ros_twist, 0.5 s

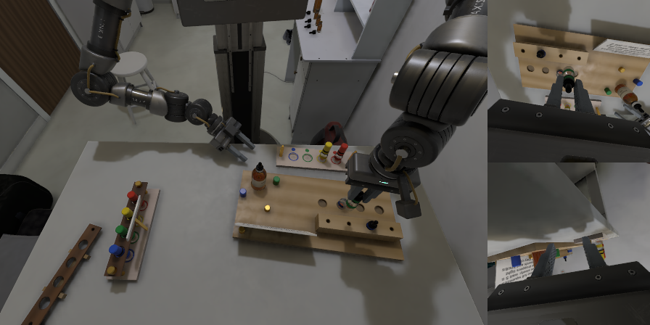R 365 -17 25, 47 70 -53, -83 56 0, 48. L 631 205 196, 0 1 -100, -33 -94 -1, 20. Base. Camera 819 -66 666, -54 4 -84, 10 100 -1

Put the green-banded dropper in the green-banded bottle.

right_twist: {linear: {x: 0.000, y: 0.000, z: 0.000}, angular: {x: 0.00, y: 0.00, z: 0.00}}
right_gripper: {position: 0.048}
left_twist: {linear: {x: -0.100, y: -0.171, z: 0.001}, angular: {x: -0.01, y: 0.00, z: 2.00}}
left_gripper: {position: 0.000}
cmd_vel: {linear: {x: 0.000, y: 0.000}, angular: {z: 0.000}}
